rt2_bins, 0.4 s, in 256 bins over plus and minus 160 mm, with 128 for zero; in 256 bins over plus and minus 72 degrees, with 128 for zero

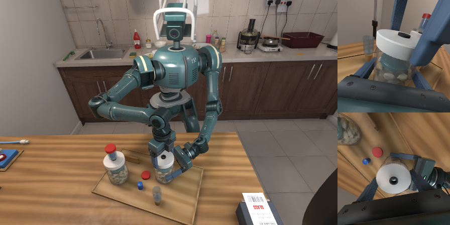R 490 -274 136, 1 -1 -100, -46 89 -1, 86. L 490 -280 63, 11 -97 -20, -99 -11 0, 89. Base. Camera 933 -418 705, -75 30 -59, 39 92 -3

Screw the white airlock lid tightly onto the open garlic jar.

0 128 128 125 128 128 128 68 128 128 128 128 128 128 60 128 128 128
